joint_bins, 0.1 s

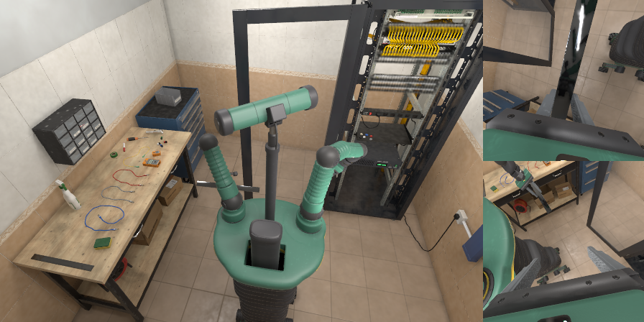R joints 33 2 -6 119 31 77 56, 355 -273 1340, 14 53 -83, 96 -29 -3, 110. L joints 49 30 24 139 19 -4 40, 403 319 1099, 34 0 -94, -94 0 -34, 36. Torso joints 877. Base. Camera -799 -74 2442, 73 17 -67, 19 -98 -5

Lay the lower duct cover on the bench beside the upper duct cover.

128 128 128 128 128 128 127 255 127 128 128 128 128 128 128 1 128 116 148 128
